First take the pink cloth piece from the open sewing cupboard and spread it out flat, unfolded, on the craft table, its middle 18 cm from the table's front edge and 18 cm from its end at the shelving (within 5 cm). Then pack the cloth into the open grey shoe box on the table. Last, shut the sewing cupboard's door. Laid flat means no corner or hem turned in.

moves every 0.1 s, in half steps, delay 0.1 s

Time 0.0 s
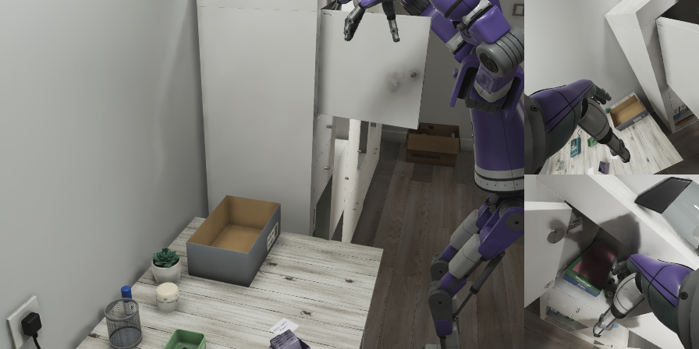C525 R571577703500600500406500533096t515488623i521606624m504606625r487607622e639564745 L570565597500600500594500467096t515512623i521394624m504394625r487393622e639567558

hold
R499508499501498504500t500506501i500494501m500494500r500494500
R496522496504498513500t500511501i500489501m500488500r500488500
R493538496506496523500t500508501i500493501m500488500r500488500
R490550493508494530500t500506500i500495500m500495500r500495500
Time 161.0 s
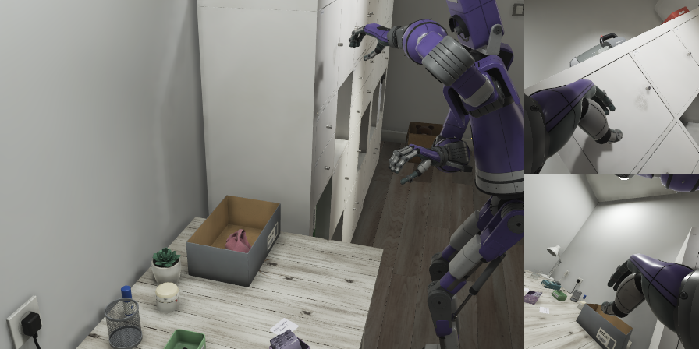C525 R600667603426556463446417485032t515523624i521570625m504570625r487571621e665687695 L581593684456574551549567444039t515480624i521426625m504426625r488425622e611576570

done
